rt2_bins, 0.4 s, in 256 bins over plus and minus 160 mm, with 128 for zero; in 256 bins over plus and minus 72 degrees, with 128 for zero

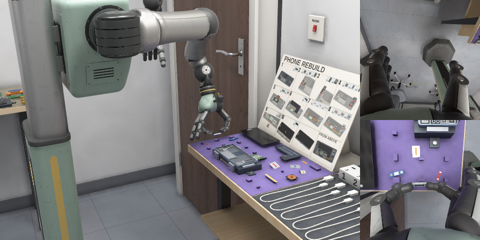R 478 23 26, -1 -43 -90, -100 -7 4, 24, tips 0 -23 129, 23 92 137, 0 19 131, -23 92 137. L 379 349 255, 0 0 -100, 0 -100 0, 126, tips 0 76 145, 23 -74 147, 0 -74 147, -23 -74 147. Base. Camera -225 -1324 632, 36 87 -34, 92 -40 -4

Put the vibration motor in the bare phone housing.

0 128 125 133 128 128 128 237 128 129 128 128 128 128 128 127 128 128 127 129 128 128 128 128 128 128 0 128 128 128 128 128 128 128 128 128 128 128 128 128 128 128
